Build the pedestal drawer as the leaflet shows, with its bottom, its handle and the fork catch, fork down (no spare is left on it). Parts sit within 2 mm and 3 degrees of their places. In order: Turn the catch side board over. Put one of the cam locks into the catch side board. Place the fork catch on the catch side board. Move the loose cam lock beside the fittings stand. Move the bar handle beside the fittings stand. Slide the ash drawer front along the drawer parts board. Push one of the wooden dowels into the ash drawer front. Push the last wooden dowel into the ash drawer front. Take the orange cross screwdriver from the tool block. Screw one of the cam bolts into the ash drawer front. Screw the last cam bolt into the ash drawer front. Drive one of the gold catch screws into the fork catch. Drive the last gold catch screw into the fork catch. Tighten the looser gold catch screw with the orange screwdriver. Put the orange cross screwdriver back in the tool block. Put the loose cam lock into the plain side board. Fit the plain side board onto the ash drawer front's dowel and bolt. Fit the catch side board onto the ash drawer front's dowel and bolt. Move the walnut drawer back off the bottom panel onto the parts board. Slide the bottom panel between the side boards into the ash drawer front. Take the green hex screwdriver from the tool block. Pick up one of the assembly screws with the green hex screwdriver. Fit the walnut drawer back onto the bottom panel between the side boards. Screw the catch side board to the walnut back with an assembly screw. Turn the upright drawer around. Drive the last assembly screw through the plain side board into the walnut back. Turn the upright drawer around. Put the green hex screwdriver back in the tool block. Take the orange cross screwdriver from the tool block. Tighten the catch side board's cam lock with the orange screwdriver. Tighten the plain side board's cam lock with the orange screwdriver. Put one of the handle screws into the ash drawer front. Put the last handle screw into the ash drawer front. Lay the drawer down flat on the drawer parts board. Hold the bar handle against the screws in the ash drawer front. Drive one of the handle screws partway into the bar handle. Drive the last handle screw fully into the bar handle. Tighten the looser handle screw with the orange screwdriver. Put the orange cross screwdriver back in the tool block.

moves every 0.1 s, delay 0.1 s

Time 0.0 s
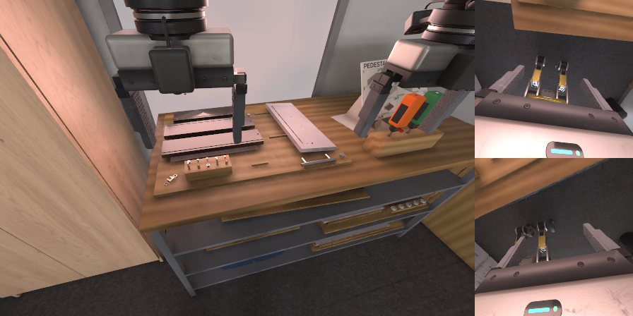C542 R568543314500600500599500510110e610483256 L486539301500600500599500510110e418502287

hold
R500497500 L500497500
R500491500e500491500 L500491500e500491500
R500483500e500482500 L500483500e500483500
R500477500e500478500 L500477500e500478500
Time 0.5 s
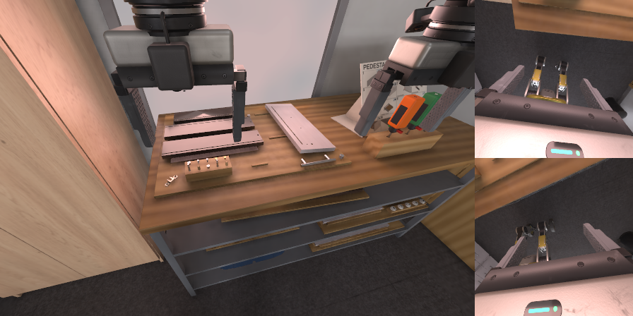C542 R568542314500600500599500510110e610484255 L486538301500600500600500510110e418503287

R500475500e499478499 L500475500e501477500
R500477500e500479499 L500477500e501478500
R500479500e500480500 L500479500e500479500
R500480500e500480500 L500481500e500480500
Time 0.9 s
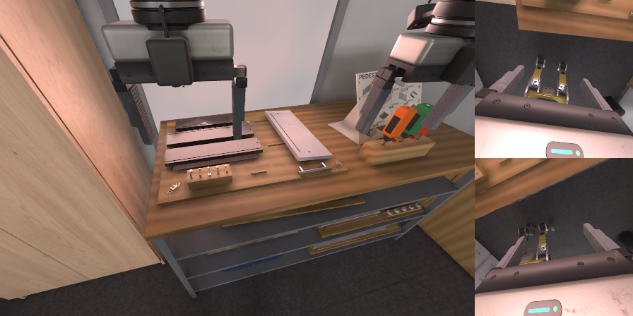C542 R568541314500600500599500510110e610483255 L486537301500600500600500510110e418501287

R500482500e500480500 L500482500e500481500
R500487500e501482501 L500486500e499483501
R500494500e501490501 Le499491501
hold
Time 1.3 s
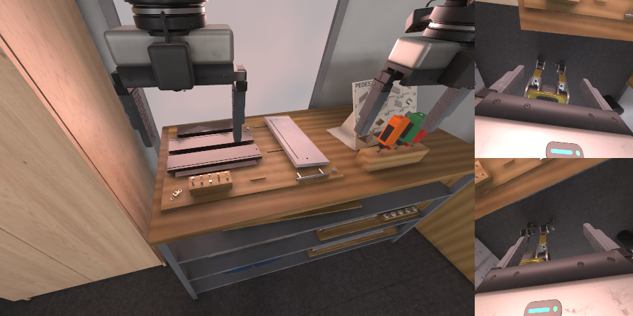C542 R568543314500600500599500510110e610483256 L486539301500600500600500510110e418502287

hold
hold
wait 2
L501500500
L503500499500499499500
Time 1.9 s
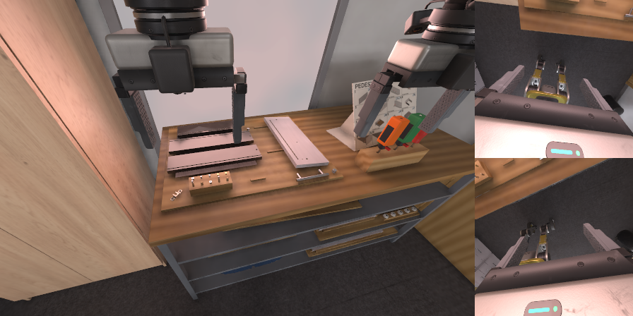C542 R568542314500600500599500510110e610483256 L486538301500600500599500510110e418502287

L505501498499499497500
L507501497498498495500e497498498
L509501496498497494500e497496497
L512501495498496493500e497498498
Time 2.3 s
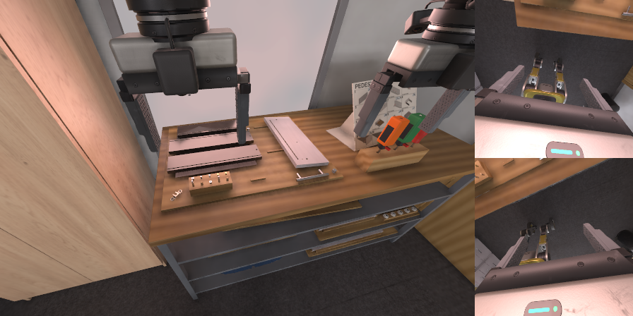C542 R568542314500600500599500510110e610483255 L488539301504600499599496512110e418502287

L515502494497495491500e497499498
L518501493496495489500e496498497
L520499493495494488500e496498497
L521498492494492487500e496498497
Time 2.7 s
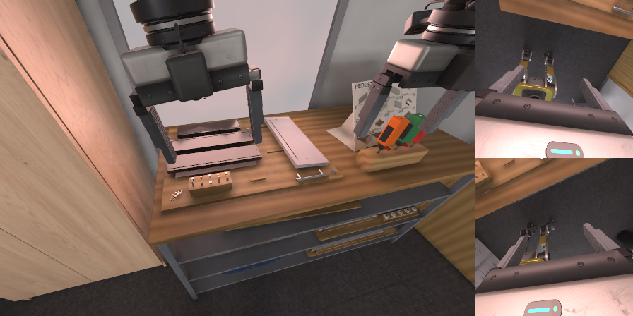C542 R568543314500600500599500510110e610483256 L495540298518598495597483519110e416501286

L523496492493491486500e495498496
L525494492492490485500e495497496
L526491492491488483500e494498496
L527488493490487482500e493497495
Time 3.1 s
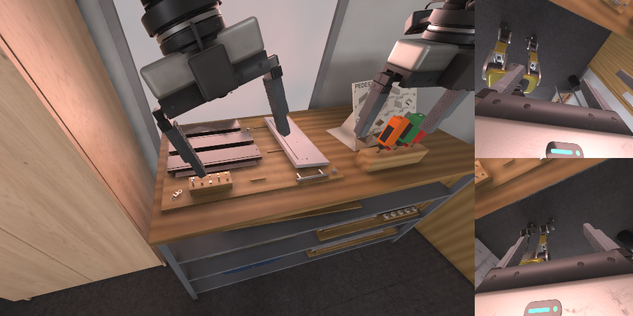C542 R568542314500600500599500510110e610483256 L505538295539592489588467534110e415500284

L527486495488486481500e493497494
L526482498487485481500e493497494
L525479501486483480500e493498494
L523476505485482479500e492498494
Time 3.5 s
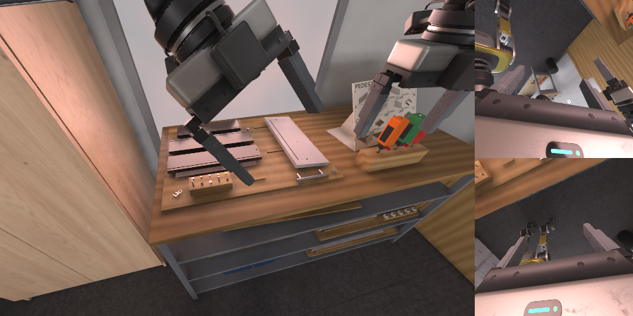C542 R568543314500600500599500510110e610483256 L517532292565575486566453559110e412498282

L520473509484481479500e492498494
L517471514483479478500e492497493
L513469520482478477500e492498493
L507468525481477477500e492498493
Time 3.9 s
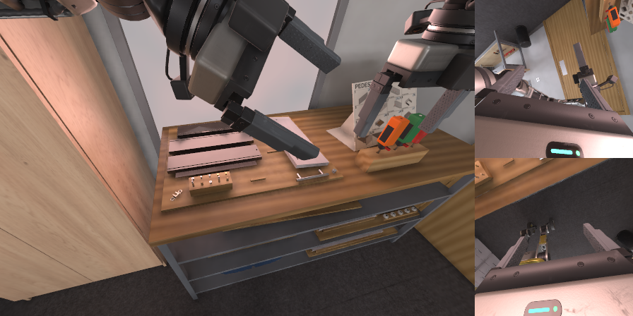C542 R568543314500600500599500510110e610483256 L527519297590543496524458587110e408497278

L500467531479476476500e491498492
L493467535477475475500
L484468540474473473500
L474470544470471471500
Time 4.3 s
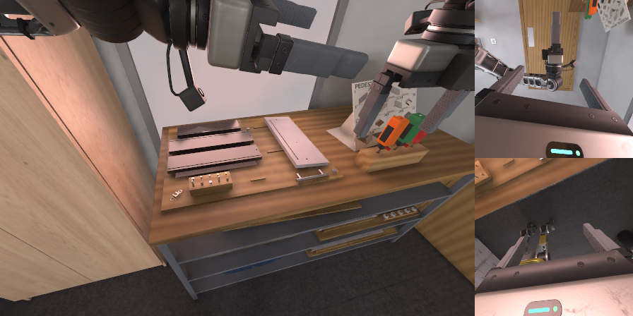C542 R568543314500600500599500510110e610483256 L527506309597514519483484597110e405496276

L462473548465470468500
L452478549460470464500
L445487545458471461500e488499487
L442497538459473461500e488499486
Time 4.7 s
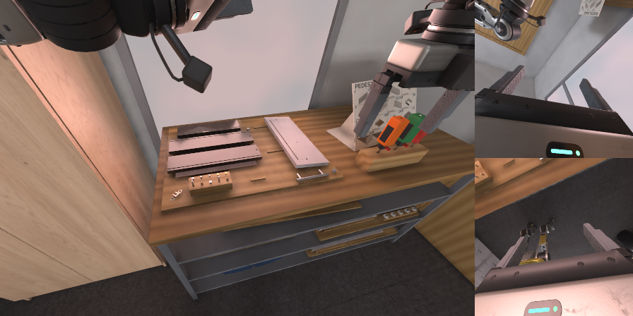C542 R568542314500600500599500510110e610483256 L511494330580491560452550572110e400495271

L443505529460475461500e489500487
L446513521462476461500e489500488
L449519513465477462500e490500488
L451524506466477464500e490501488
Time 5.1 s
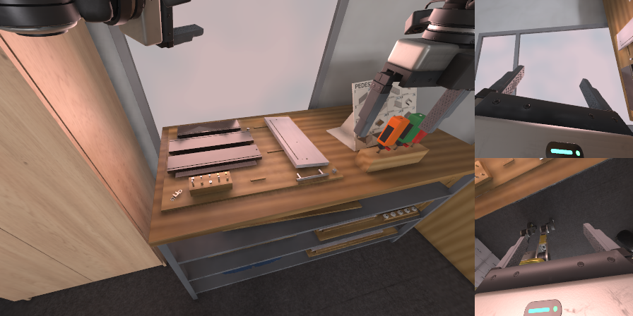C542 R568542314500600500599500510110e610483256 L483497344542503591489599502110e393496263

L455529498468476465500e491501488
L459531491470475467500e492501489
L463533486471475470500e493502490
L467533481472476472500e493502489
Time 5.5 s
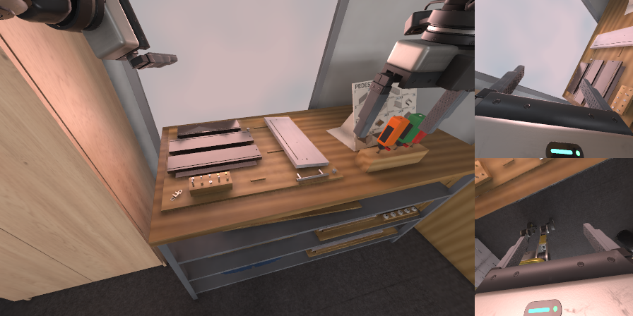C542 R568543314500600500599500510110e610483256 L465508343519528594540585466110e390497259

L472533476474476475500e493502490
L476531472476476478500e494501491
L480528469477477481500e494502492
L483525468478479483500e494503491
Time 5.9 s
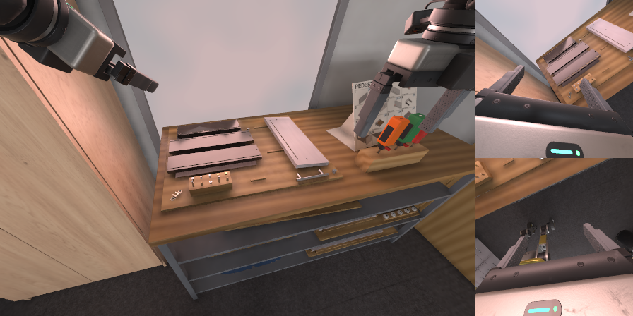C542 R568542314500600500599500510110e610483256 L451524331503562578584541464110e386498254

L485522468480480485500e495502491
L488518468482481488500
L491515468483483490500
L493513470484485492500
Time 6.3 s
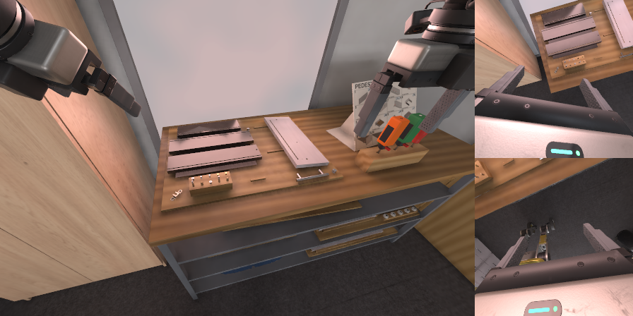C542 R568542314500600500599500510110e610483256 L446532318498581559597516481110e384499251

L494510473486487494500
L495508476488489495500
L496506479490491496500
L497505483492492497500
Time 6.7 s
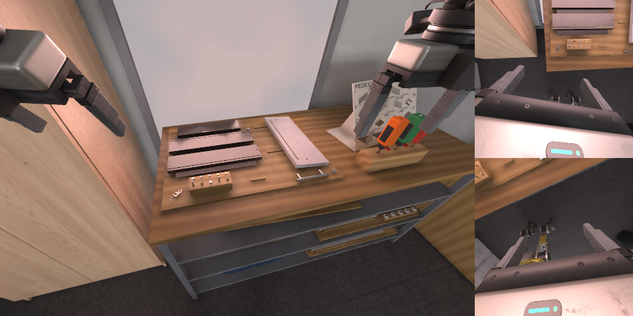C542 R568543314500600500599500510110e610483256 L443537305497592538600502501110e383500248

L497503487494494498500
L498502491495496499500
L499501495497498499500
L500501498
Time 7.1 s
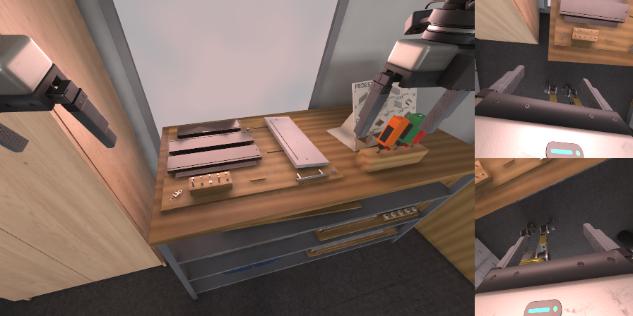C542 R568542314500600500599500510110e610483256 L442539300497595531600500509110e382501248

hold
L500500500
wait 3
R498500500501501502500
R496500501502503504500
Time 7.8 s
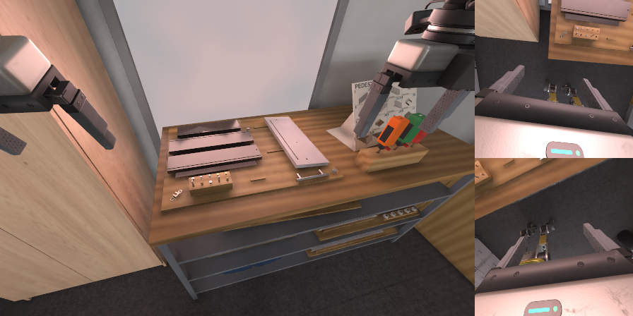C542 R568542314500600500600500510110e610483256 L442539299497595530600500510110e382501247

R494499502502505506500e503501495
R491498502503506509500e504502493
R488497503504508512500e506504491
R487496504504510514500e508506490
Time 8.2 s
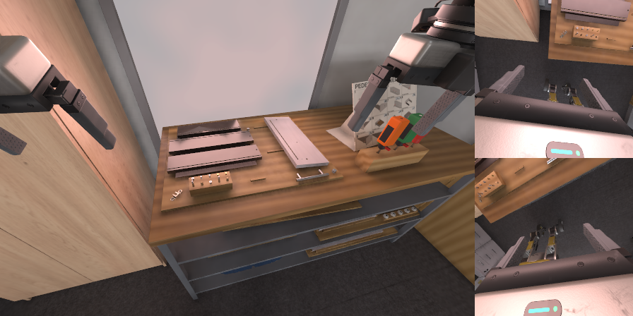C542 R564542315488599505599511502110e612484253 L442539299497595530600500510110e382501247

R485494505504512516500e509507489
R482491506505513519500e510509488
R480487507505515522500e511511487
R479483508504516525500e512513486
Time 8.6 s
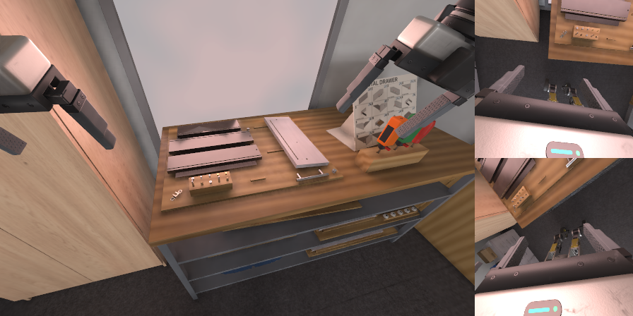C542 R557539317465592516592537485110e615487249 L442539299497595530600500510110e382501247

R479479510503517527500e512515487
R479474511502518530500e513517487
R480468511501519533500e513519487
R483463511500519535500e513522488
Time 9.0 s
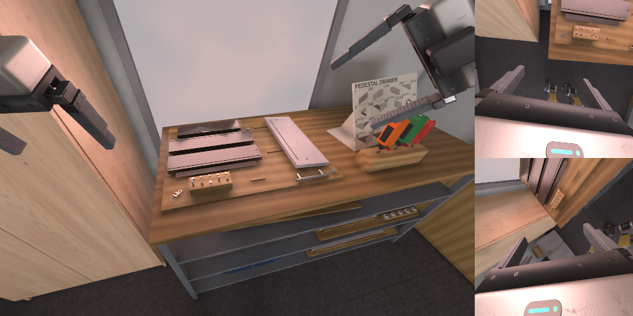C542 R548528322436569533560572466110e620494243 L442539299497595530600500510110e382501247

R488459512498519538500e512524490
R492456513495519540500e511524492
R497454512493517542500e511527495
R503454511492516544500e510529497
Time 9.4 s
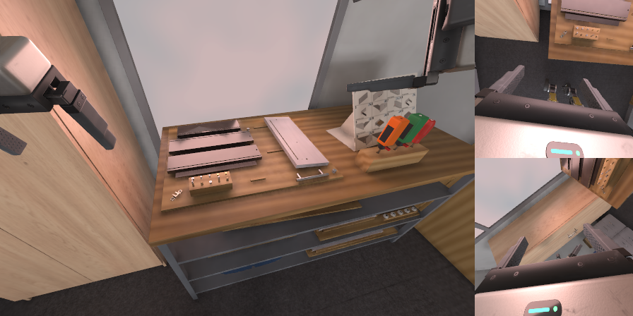C542 R543510327420527553499588452110e626503238 L442539299497595530600500510110e382501247

R509456511489515546500
R514460511487512547500
R518466512485510547500
R520474512482508547500
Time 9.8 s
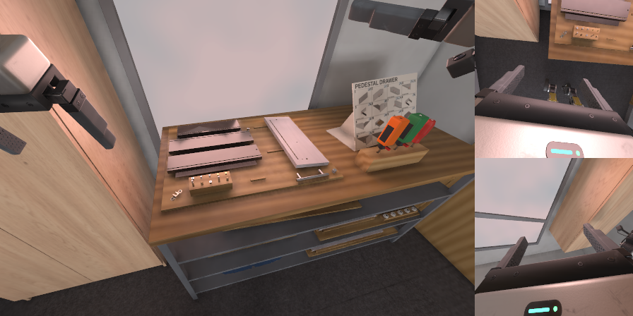C542 R549489332432479570430545445110e630519239 L442538299497595530600500510110e382501247

R520483513479506548500
R519493515475503550500
R517503517471500552500
R513512518468496552500e497517521
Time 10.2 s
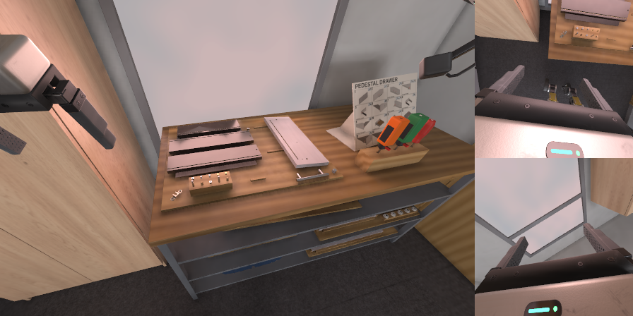C542 R556485338455466583420475446110e630526244 L442539299497595530600500510110e382501247

R507519519466494551500e497509519 Le500500500
R500524518465493550500e496505521
R493529516460493554500e494501523 Le500501500
R487532511462495547500e494498522
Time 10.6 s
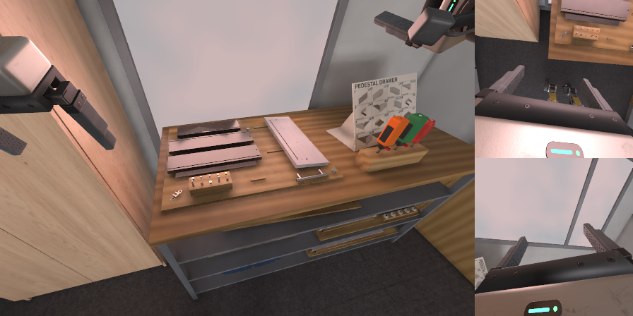C542 R557496346468487594482404481110e628532256 L442539299497595530600500510110e382501247

R484532505464497541500e494495519 Le500500500
R480533500464499537500e493492519 Le500501500
R478533495464502533500e492489518
R478533490464504529500e492488517
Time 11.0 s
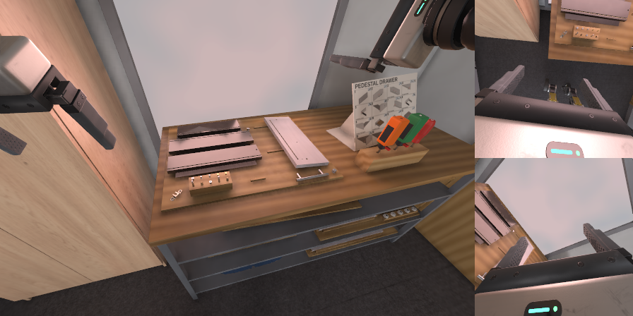C542 R550509347465516592532410528110e626530262 L442539299497595530600500510110e382501247

R480532486465507525500e492484515
R483530482466509521500e492483513
R487528479468511517500e492481510
R490526477470513513500e493482509
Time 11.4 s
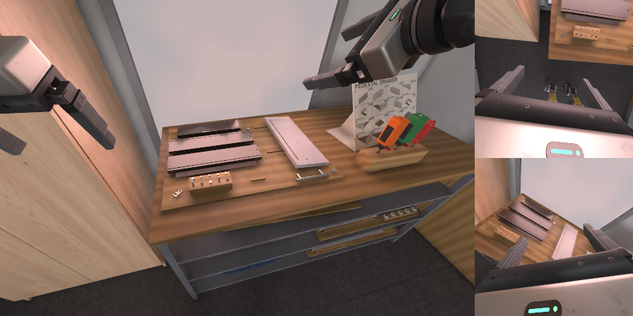C542 R541524339465553577567457560110e622521269 L442539299497595530600500510110e382501247

R494523475472515510500e492482508
R497520474474516507500e492482507
R500517475476516505500e493481504
R503514476479516503500e494481501
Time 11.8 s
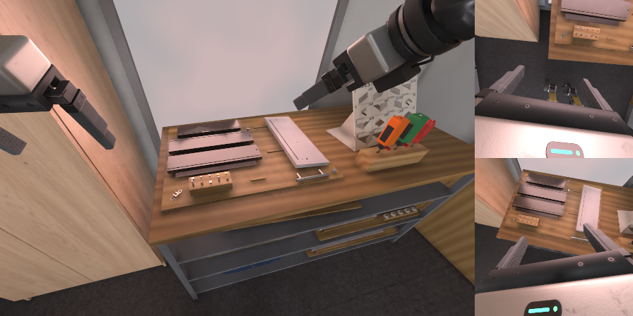C542 R539532329472574561583486555110e620515272 L442539299497595530600500510110e382501247

R506511476481516501500e494483500
R507509477483516500500e494484500
R507507479486515499500e495485499
R507505482488514498500e495486499
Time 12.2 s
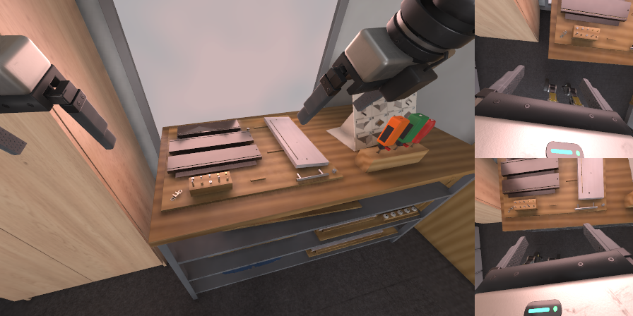C542 R542537318485589543595501532110e617506272 L442539299497595530600500510110e382501247

R507504484490512498500e495488498
R506502486492511498500e496490498
R506501488493509498500e497492499
R505501491495507498500e498494499
